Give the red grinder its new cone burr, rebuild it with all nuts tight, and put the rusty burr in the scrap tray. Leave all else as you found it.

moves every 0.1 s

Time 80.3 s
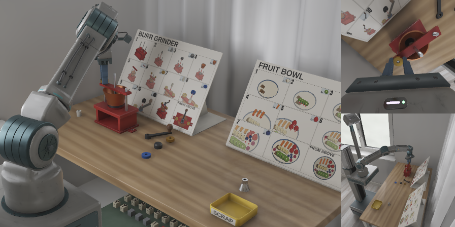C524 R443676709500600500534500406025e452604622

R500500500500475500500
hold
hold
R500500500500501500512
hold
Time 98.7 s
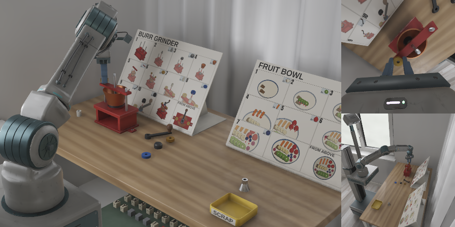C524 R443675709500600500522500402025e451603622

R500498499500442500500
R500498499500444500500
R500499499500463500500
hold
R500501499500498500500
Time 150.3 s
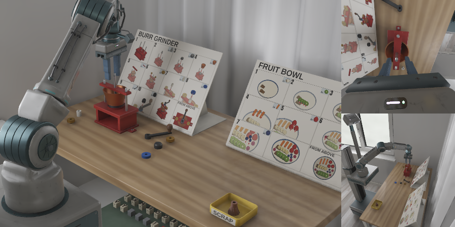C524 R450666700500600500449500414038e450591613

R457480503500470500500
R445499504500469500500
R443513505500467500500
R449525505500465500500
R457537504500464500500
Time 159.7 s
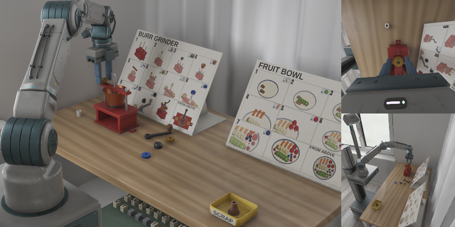C524 R443676709500600500560500580037e427597625

R500500500500455500500
R501500500500445500500
R501500499500443500500
R500500499500443500500
R500499500500443500500e515501497
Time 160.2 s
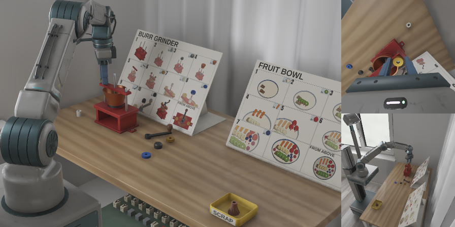C524 R443676709500600500468500595037e433597624

R500500500500444500500
R501500500500444500500
R500500500500443500500
R500499500500443500500
R500500499500443500500
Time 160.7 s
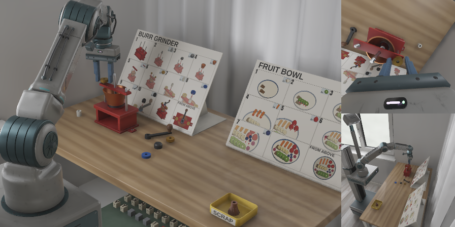C524 R443676709500600500402500518037e440598623

R500500499500444500500
R500500500500444499500
R500500500500443499500
R500500499500443500500
R501500500500443500500
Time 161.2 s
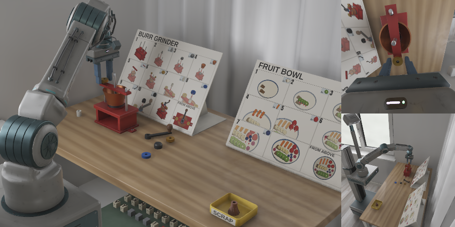C524 R443676709500600500437500422037e445600622

R500500500500443500500
R499500500500444500500e512508499
R500500499500444500500
R501500500500443500500
R500500500500443500500
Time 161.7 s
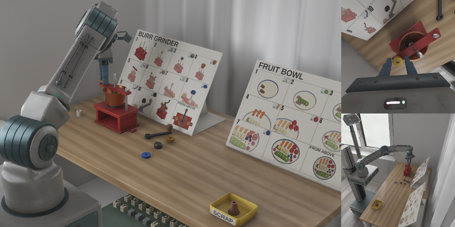C524 R443676709500600500538500407037e451604622

R500500500500447500500
R500500499500467499500
hold
R499500500500498500500
hold
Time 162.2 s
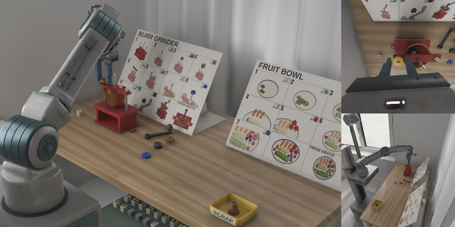C524 R442676709500600500579500438037e453605622

hold
R500499500500501500480
hold
hold
hold
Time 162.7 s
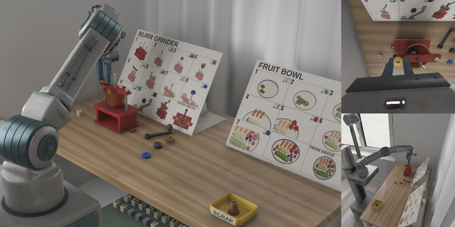C524 R443676709500600500578500438025e453605622

R500500500500504500500
R500500500500524500500
R500500500500547500500
R500500500500557500500
R500500500500558500500e493494500
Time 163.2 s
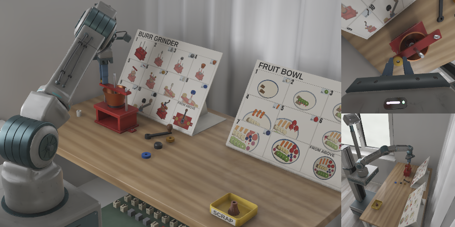C524 R443676709500600500521500402025e450603622

R500500500501559500500
R500499500501559500500
R500499500500559500500
R500499499500559500500
R500499499500559500500
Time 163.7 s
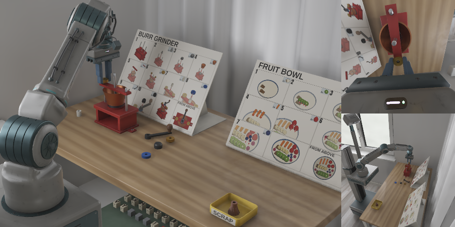C524 R443676709500600500421500438025e445600623

R500499499500559500500
R500499499500559500500
R500499499500559500500
R500499499500559500500
R499499499500559500500
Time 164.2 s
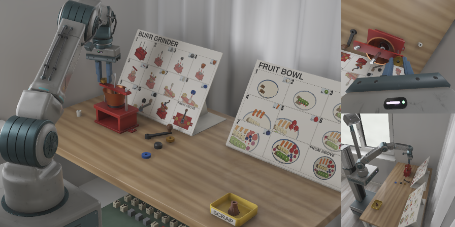C524 R443676709500600500410500543025e438598623

R499499499500559500500
R499499499500559500500e491498500
R499499499500559500500
R499499499500559500500
R499499500500559500500
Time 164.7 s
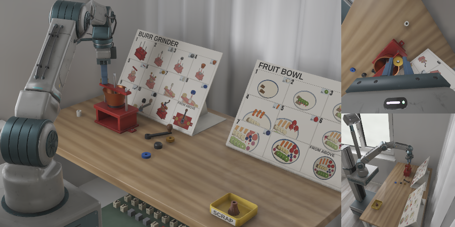C524 R443676709500600500499500600025e432597624

R499499500501558500500
R499499500501558500500
R499499500501555500500
R499499501501535500500
hold
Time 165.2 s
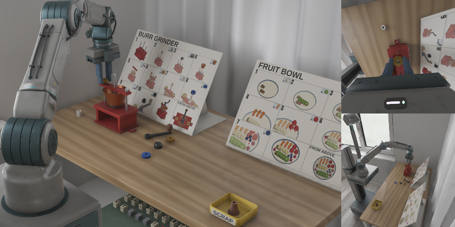C524 R443676709500600500575500566025e426597625

hold
hold
R499499501500500500512
hold
R499499501501499500500
hold
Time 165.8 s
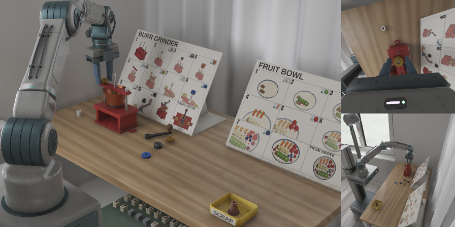C524 R442676709500600500575500566037e426597625

R501500499500487500500
R500500499500464500500
R501500500500449500500
R501500500500444500500
R500500500500443500500
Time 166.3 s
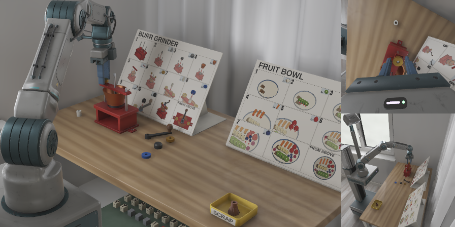C524 R443676709500600500518500598037e430597624

R500500499500443500500
R500500499500443499500
R500500500500443499500
R500500500500444500500
R501500500499444500500
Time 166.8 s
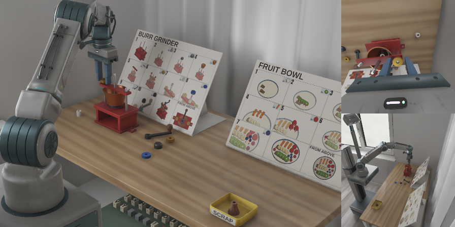C524 R442676709500600500422500563037e436597623

R501500500500443500500e515504499
R499500500500443500500
R500500499500443500500
R500500499500443500500
R500500500500444500500
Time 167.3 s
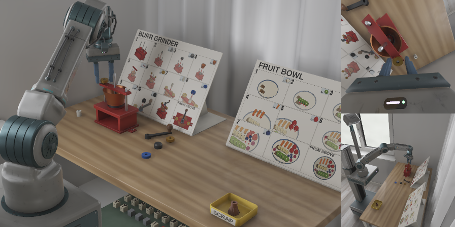C524 R443676709500600500408500461037e443599623

R500499500500444499500
R500500500500443499500
R500500499500443500500
R501500500500443500500
R500500500500443500500
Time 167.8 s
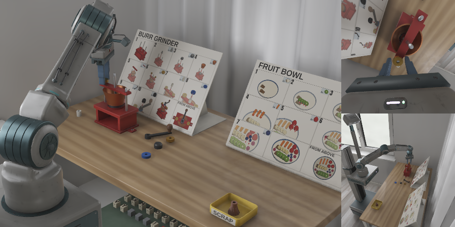C524 R443676709500600500490500401037e448601622

R499500500500444500500e512509500
R500500500500444500500
R501500500500456500500
R500500499500478500500
hold
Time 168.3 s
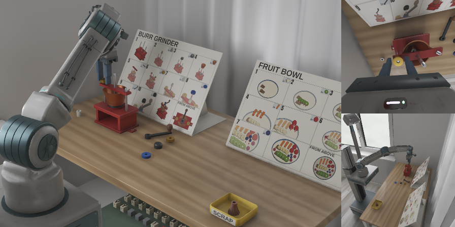C524 R443676709500600500566500425037e453605622

hold
hold
R500500500500501500480
hold
R500500500500500500500
